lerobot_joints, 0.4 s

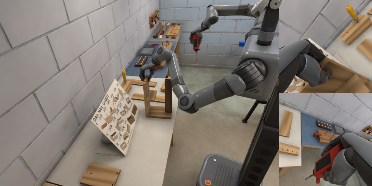R joints 78 116 -65 123 -94 68 -128, 471 -334 372, 0 -1 -100, 94 -34 0, 33, tips 1 23 121, 26 69 124, 6 76 126, -15 75 122. L joints 45 23 -34 97 7 -101 49, 648 129 262, 2 18 -98, -98 -20 -6, 9, tips 17 -33 123, 25 -59 125, 6 -58 124, -13 -56 121. Torso joints 760. Base. Camera 93 1047 892, 46 -68 -57, -86 -51 -8
{"right_j1.pos": 78.3, "right_j2.pos": 116.1, "right_j3.pos": -65.4, "right_j4.pos": 122.9, "right_j5.pos": -94.3, "right_j6.pos": 68.1, "right_j7.pos": -128.2, "right_grip.pos": 34, "right_thumb_x.pos": 1.2, "right_thumb_y.pos": 23.1, "right_thumb_z.pos": 120.9, "right_index_x.pos": 25.6, "right_index_y.pos": 69.2, "right_index_z.pos": 123.7, "right_middle_x.pos": 5.6, "right_middle_y.pos": 76.2, "right_middle_z.pos": 125.6, "right_ring_x.pos": -15.1, "right_ring_y.pos": 75.0, "right_ring_z.pos": 121.5, "left_j1.pos": 44.9, "left_j2.pos": 22.8, "left_j3.pos": -34.0, "left_j4.pos": 97.2, "left_j5.pos": 7.4, "left_j6.pos": -101.4, "left_j7.pos": 48.7, "left_grip.pos": 9, "left_thumb_x.pos": 17.1, "left_thumb_y.pos": -33.3, "left_thumb_z.pos": 123.2, "left_index_x.pos": 24.6, "left_index_y.pos": -59.4, "left_index_z.pos": 124.7, "left_middle_x.pos": 5.6, "left_middle_y.pos": -58.2, "left_middle_z.pos": 124.3, "left_ring_x.pos": -13.4, "left_ring_y.pos": -56.3, "left_ring_z.pos": 121.1, "t1.pos": 759.8, "forward.pos": 0.0, "left.pos": 0.0, "turn_left.pos": 0.0}

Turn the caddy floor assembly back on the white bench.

{"right_j1.pos": 78.4, "right_j2.pos": 116.0, "right_j3.pos": -65.3, "right_j4.pos": 122.8, "right_j5.pos": -94.3, "right_j6.pos": 68.2, "right_j7.pos": -128.3, "right_grip.pos": 19, "right_thumb_x.pos": 17.3, "right_thumb_y.pos": 71.9, "right_thumb_z.pos": 98.2, "right_index_x.pos": 23.7, "right_index_y.pos": 49.6, "right_index_z.pos": 116.8, "right_middle_x.pos": 5.6, "right_middle_y.pos": 52.9, "right_middle_z.pos": 118.4, "right_ring_x.pos": -14.1, "right_ring_y.pos": 67.4, "right_ring_z.pos": 120.1, "left_j1.pos": 45.0, "left_j2.pos": 22.8, "left_j3.pos": -33.9, "left_j4.pos": 96.9, "left_j5.pos": 7.5, "left_j6.pos": -101.3, "left_j7.pos": 48.6, "left_grip.pos": 9, "left_thumb_x.pos": 17.2, "left_thumb_y.pos": -31.9, "left_thumb_z.pos": 123.3, "left_index_x.pos": 24.6, "left_index_y.pos": -60.6, "left_index_z.pos": 124.9, "left_middle_x.pos": 5.6, "left_middle_y.pos": -59.3, "left_middle_z.pos": 124.4, "left_ring_x.pos": -13.4, "left_ring_y.pos": -57.5, "left_ring_z.pos": 121.2, "t1.pos": 759.8, "forward.pos": 0.0, "left.pos": 0.0, "turn_left.pos": 0.0}
